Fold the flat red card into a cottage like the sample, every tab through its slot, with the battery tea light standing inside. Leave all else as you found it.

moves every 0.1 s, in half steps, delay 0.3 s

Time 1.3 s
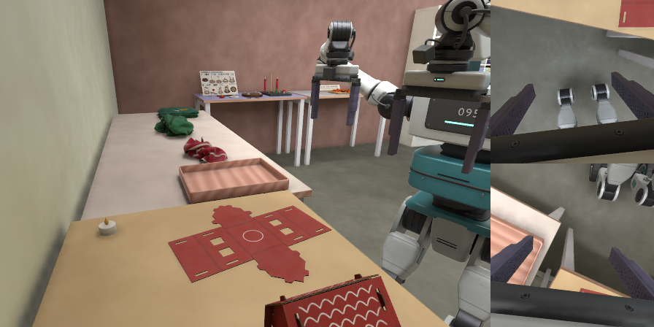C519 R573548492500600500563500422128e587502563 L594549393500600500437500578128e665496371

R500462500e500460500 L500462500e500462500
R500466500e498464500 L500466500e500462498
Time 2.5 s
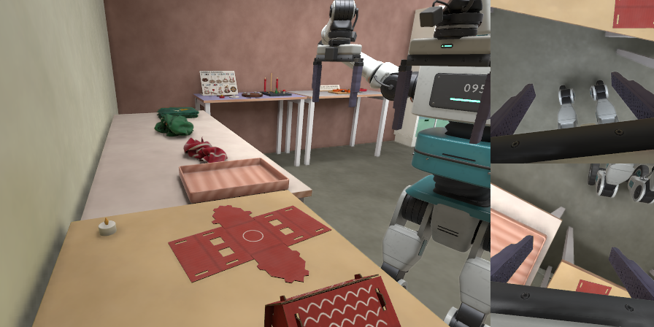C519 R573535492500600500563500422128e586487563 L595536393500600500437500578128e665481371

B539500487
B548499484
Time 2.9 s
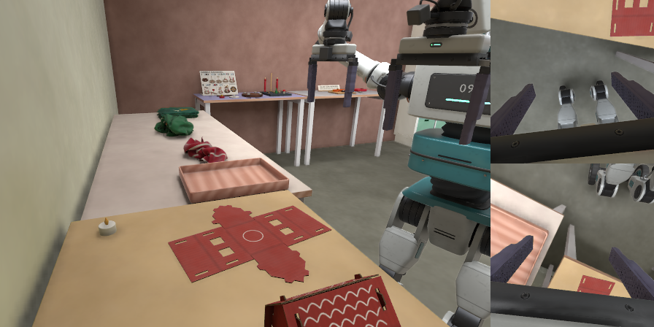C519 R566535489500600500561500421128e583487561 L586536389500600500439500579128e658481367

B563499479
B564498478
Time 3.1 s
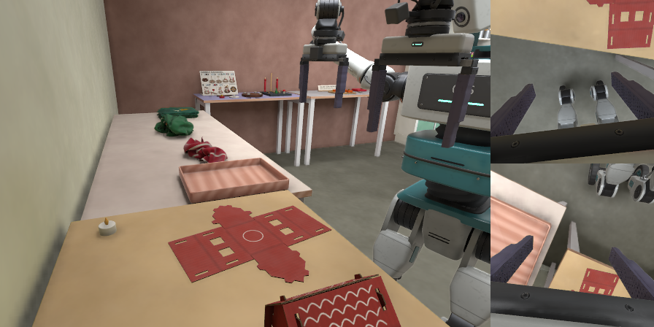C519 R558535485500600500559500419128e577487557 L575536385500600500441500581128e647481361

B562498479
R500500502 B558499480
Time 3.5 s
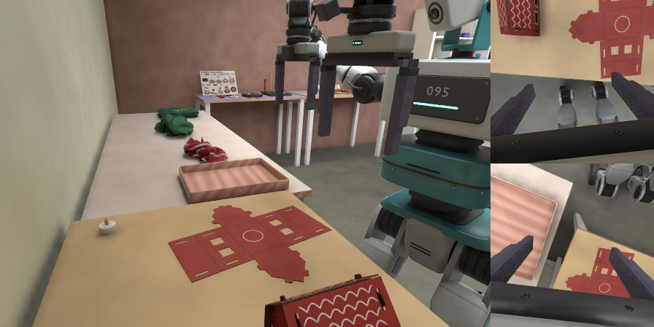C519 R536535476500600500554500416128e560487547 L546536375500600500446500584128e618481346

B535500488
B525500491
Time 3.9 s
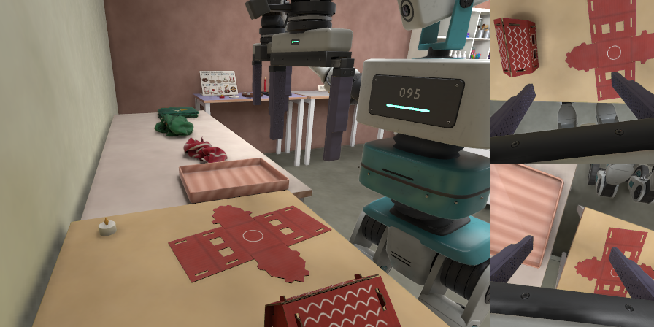C519 R519535470500600500549500413128e545487539 L523536369500600500451500587128e592481336

hold
hold
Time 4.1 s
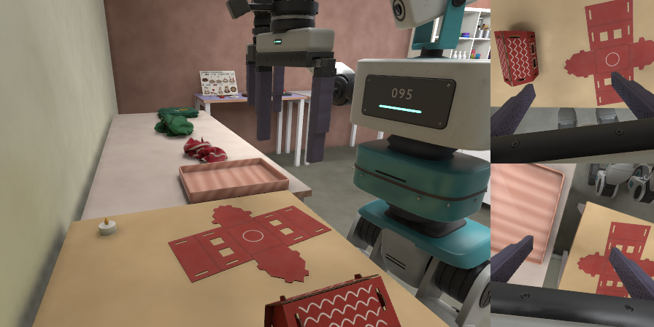C519 R515535469500600500548500412128e542487537 L518536367500600500452500588128e585481333

hold
hold
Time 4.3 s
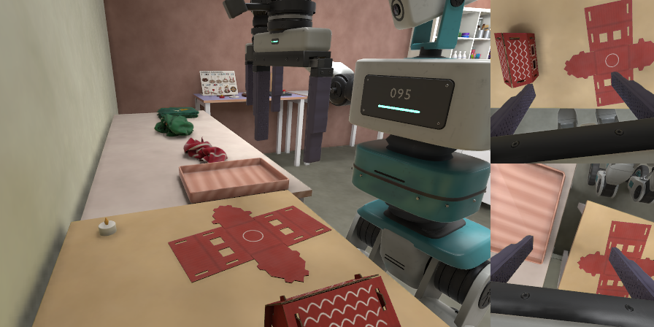C519 R515535469500600500548500412128e541487537 L519536368500600500452500588128e584481333

hold
hold
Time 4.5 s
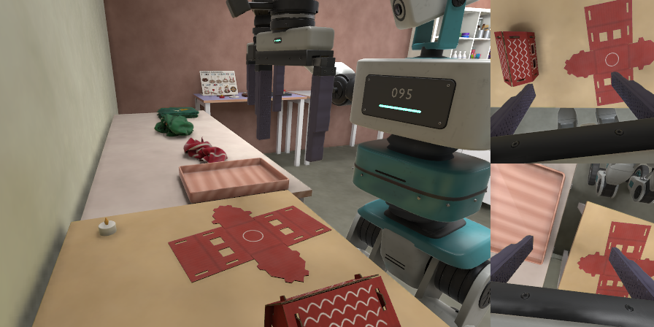C519 R515535469500600500548500412128e541487537 L519536368500600500452500588128e584481333

hold
R494498501498504502500
R482496501491512503500
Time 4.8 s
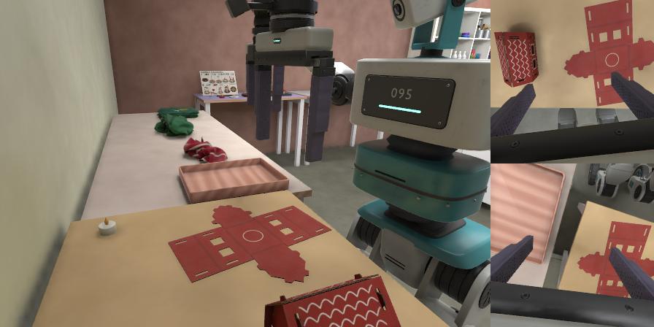C519 R515535469500600500548500412128e541487537 L519536368500600500452500588128e584481333

R467492500487522504500
R453490502481530503500
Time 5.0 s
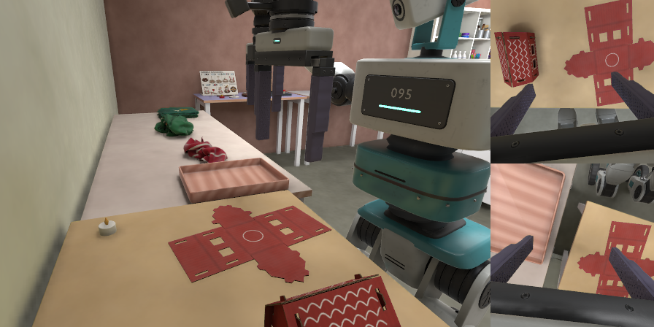C519 R515535469500600500548500412128e541487537 L519536368500600500452500588128e584481333

R442490506477538504500
R429488512471548505500e502550523
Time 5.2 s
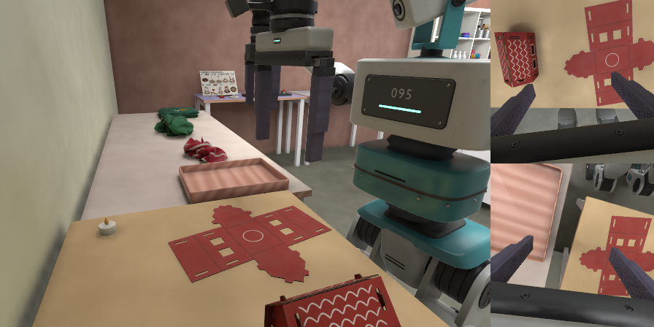C519 R512534469498600496542497409128e541489538 L519536368500600500452500588128e584481333

R416490516467556502500e502556523
R407494522464560498500e495566517
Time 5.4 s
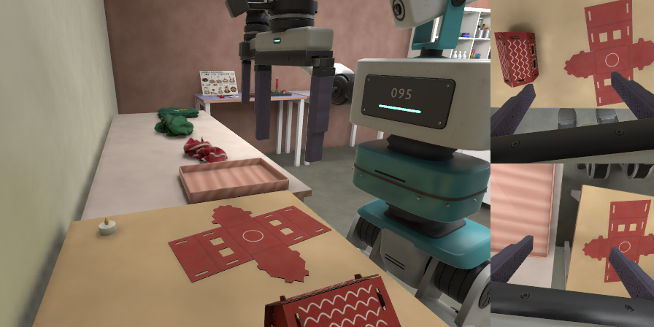C519 R507533469496599488530490405128e541492539 L519536367500600500452500588128e584481333

R398502529461566493500e488578512
R391514532459570489500e484586507
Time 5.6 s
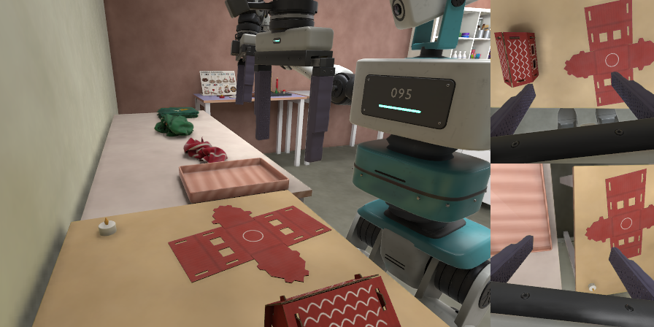C519 R498532471491597477511478403128e541498542 L519536368500600500452500588128e584481333

R387530531458572485500
R386544527459572479500e470594485
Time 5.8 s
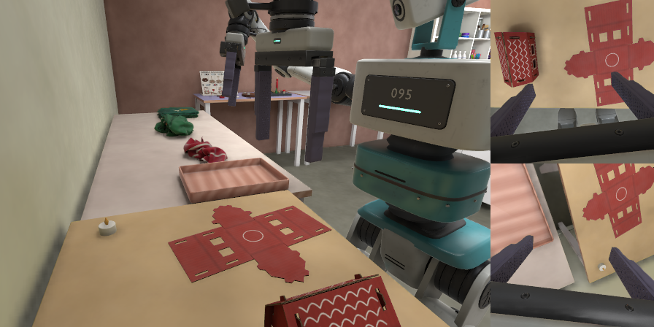C519 R487531474486593466488464407128e541505544 L519536368500600500452500588128e584481333

R385562517460570471500e466590472
R388576501461568467500e455588456
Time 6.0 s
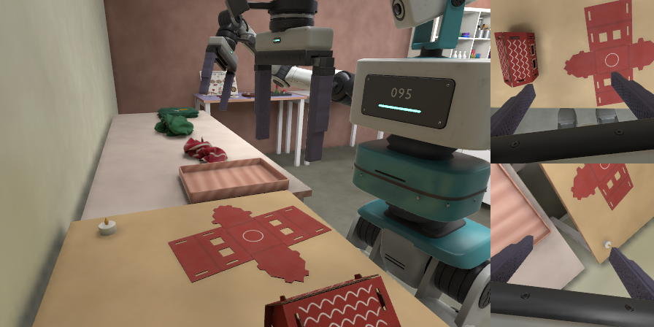C519 R475533478480587455462451422128e539514545 L519536368500600500452500588128e584481333

R394592481466566462500e451584443
R400600458471560458500e449572430
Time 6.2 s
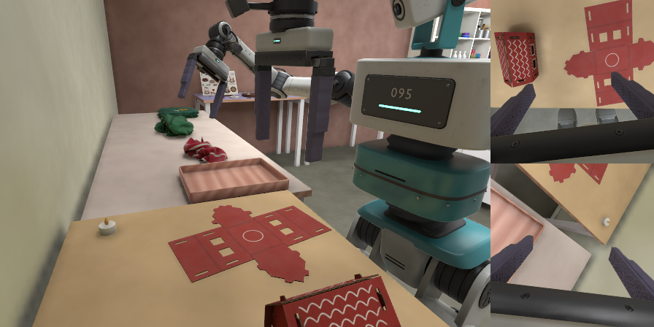C519 R463539481476582447438445444128e536525543 L519536368500600500452500588128e584481333

R410602434475554457500e447558420
R424600414481550458500e449550410
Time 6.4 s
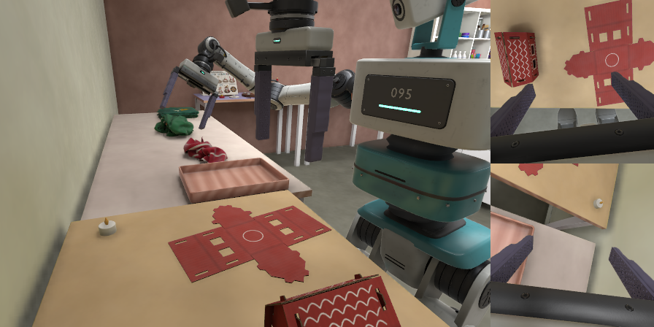C519 R451548480473577442419449470128e531535538 L519536368500600500452500588128e584481333

R437594396489546459500
R449584384496540463500
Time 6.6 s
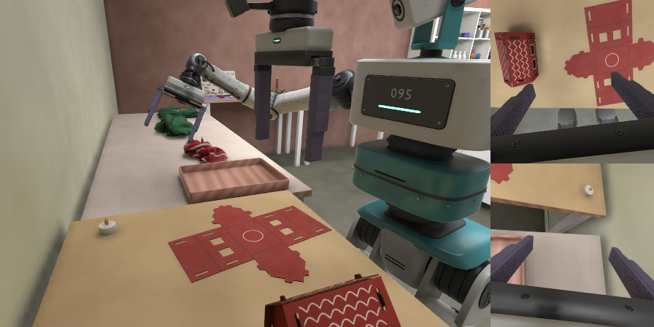C519 R440560475473575439408462494128e525543530 L519536368500600500452500588128e584481333

R460568377502534468500
R469554377504532474500
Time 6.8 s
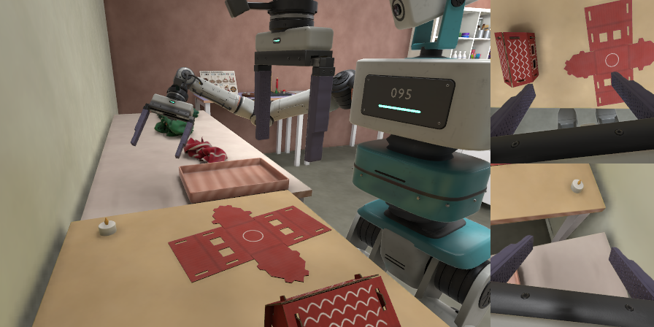C519 R432571464475575439403479513128e519548520 L519536368500600500452500588128e584481333

R478540380508528479500
R485526390511526486500
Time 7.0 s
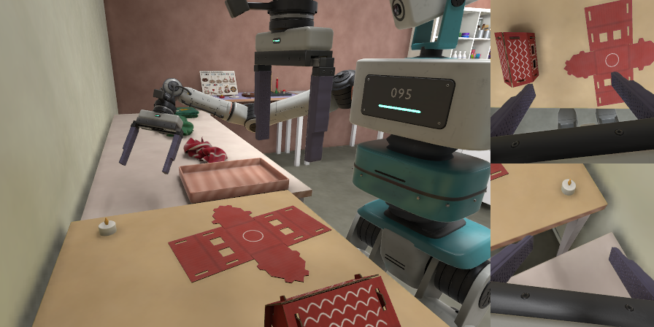C519 R427580451478578442404493527128e513550509 L519536368500600500452500588128e584481333

R489512401512522490500
R493504413511520494500
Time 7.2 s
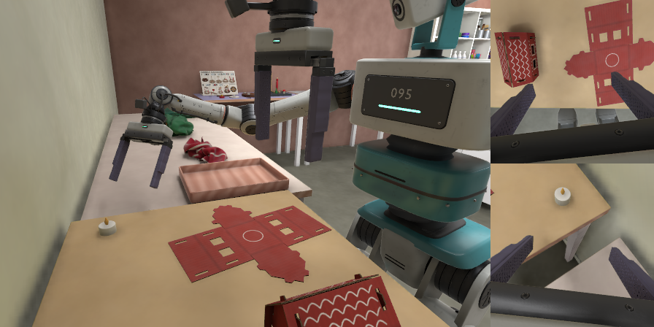C519 R424585437480582446407502538128e508549497 L519536368500600500452500588128e584481333

R494496428511518498500
R496494442510514500500
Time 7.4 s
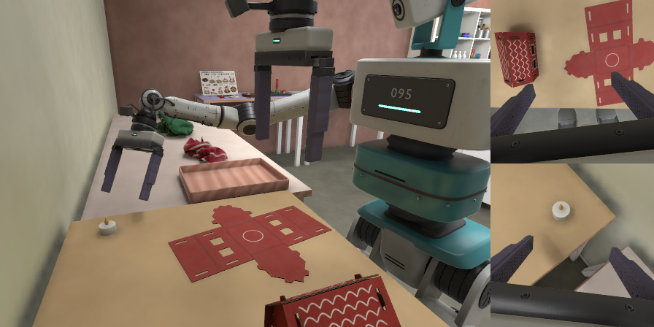C519 R422588425480585451411505546128e506547486 L519536368500600500452500588128e584481333

R496490455510512502500
R498490465508510503500
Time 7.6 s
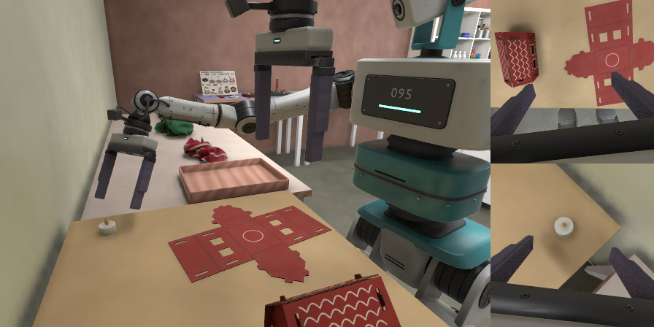C519 R422588416478587457415505553128e504544477 L519536368500600500452500588128e584481333

R498492477504506503500
R498496487502502500500
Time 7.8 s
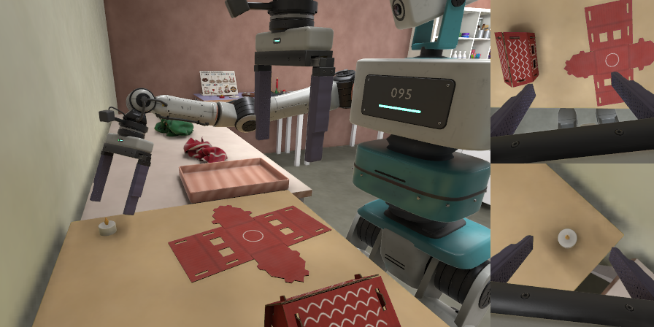C519 R421587412477589460417504556128e504541471 L519536368500600500452500588128e584481333

hold
R500500500
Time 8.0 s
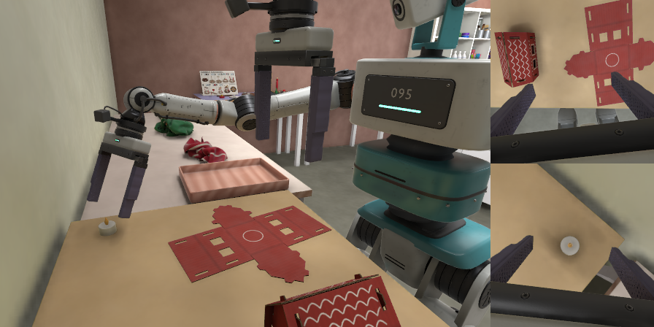C519 R421586407474590464420501560128e504539467 L519536367500600500452500588128e584481333

hold
hold
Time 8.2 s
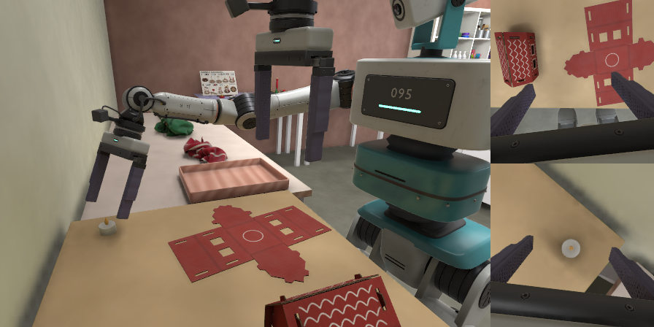C519 R421586406474590465420500560128e504537465 L519536368500600500452500588128e584481333

R500514500500500500460
R498532498500500500460
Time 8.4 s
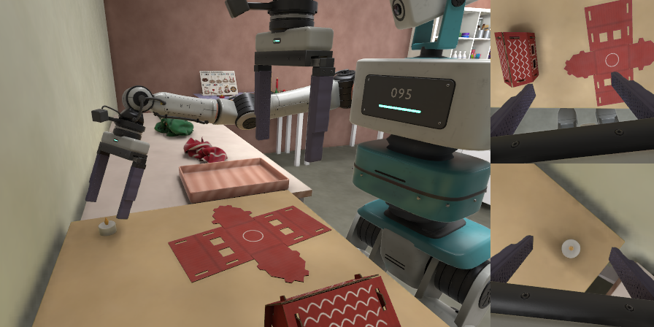C519 R421586406474590465420500560128e504537464 L519536368500600500452500588128e584481333

R498546498500500500460
R500552498
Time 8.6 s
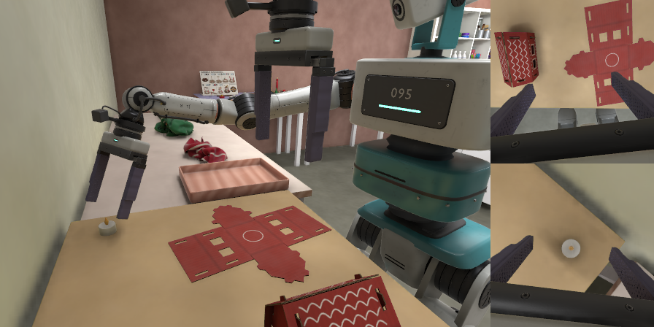C519 R421586406474590465420500560128e504537465 L519536368500600500452500588128e584481333

R500542498500500502460
R498524500500500502477
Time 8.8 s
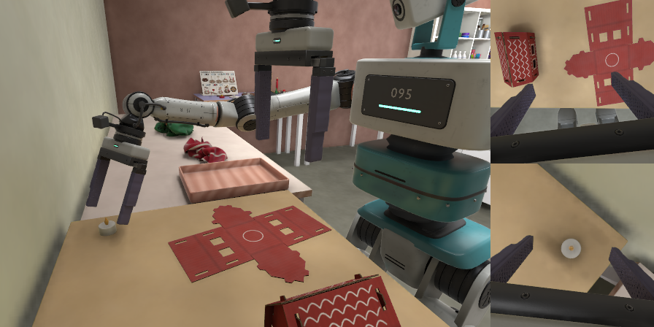C519 R421590406474590465420500560126e504538464 L519536368500600500452500588128e584481333

R500510502
hold
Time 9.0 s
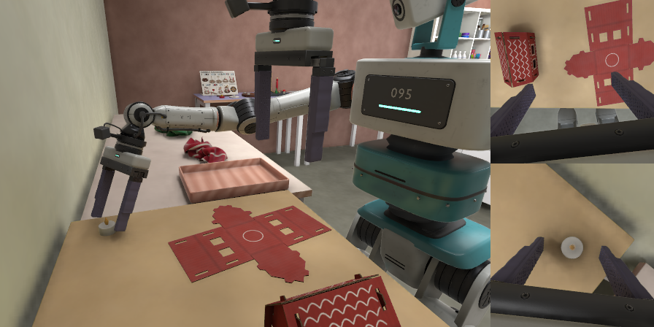C519 R421596406474590465420500560083e505540464 L519536368500600500452500588128e584481333

R500500500
R500500500500500500464
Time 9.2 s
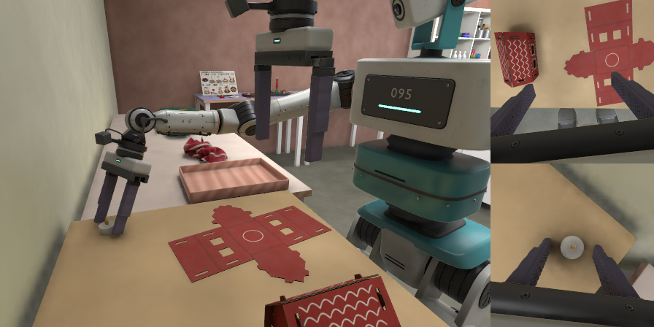C519 R420598406473590465420500560071e505542464 L519536368500600500452500588128e584481333

hold
hold
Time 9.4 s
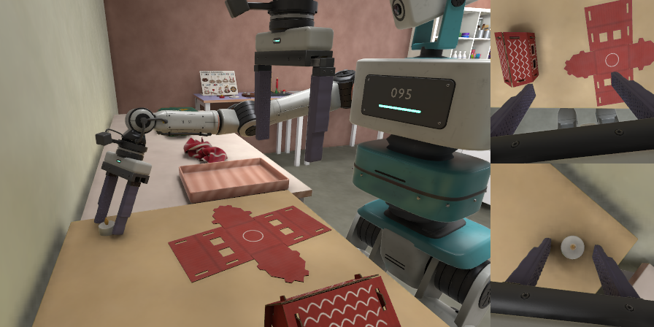C519 R421598406473590465420500560071e505542464 L519536368500600500452500588128e584481333

R500500500500500500496
hold
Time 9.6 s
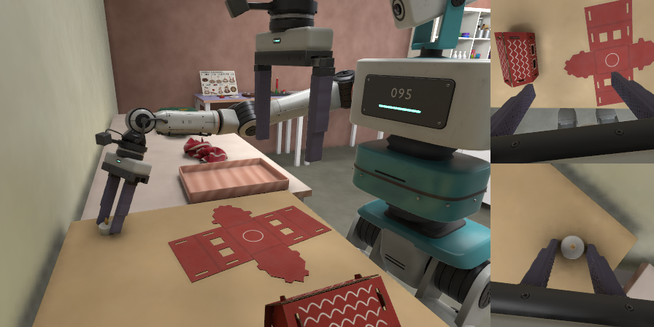C519 R421598406473590465420500560039e505542464 L519536368500600500452500588128e584481333

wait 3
R506492499500496500500 L504504499
R516484499500488500500 L509510497
R537476498500478500500 L515516495
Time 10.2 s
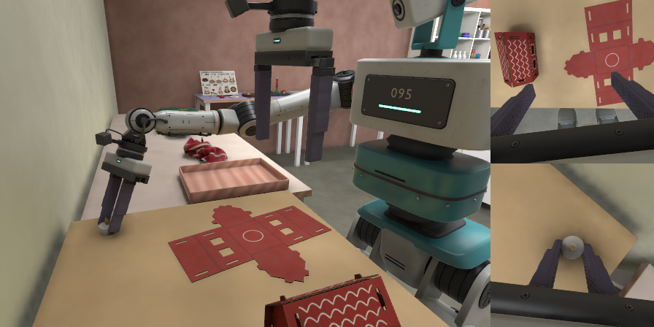C519 R421598406473590465420500560036e505542464 L519536368500600500452500588128e584481333

R559474500500470498500 L524524490
R580480498500466498500 L533532487
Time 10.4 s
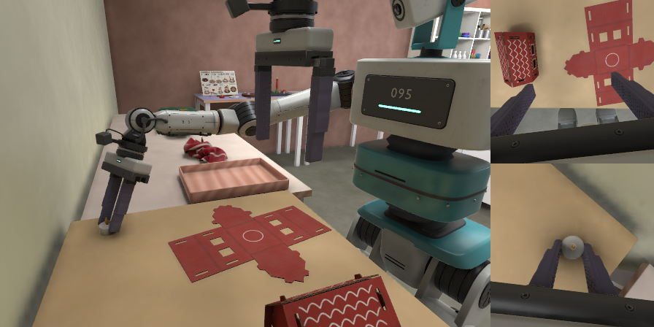C519 R421598406473590465420500560036e505543465 L519536368500600500452500588128e584481332

R594490496498464498500 L537538486500498500500
R600496497498462498500e516542547 L541542485
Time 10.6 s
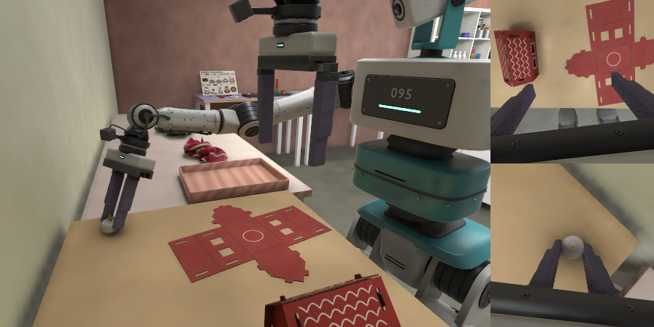C519 R425595405476590463415499553036e505544468 L521538367500600500452500588128e586482331

R602496497500460498500e516536537 L544544483
R602498495500462498500 L544544483
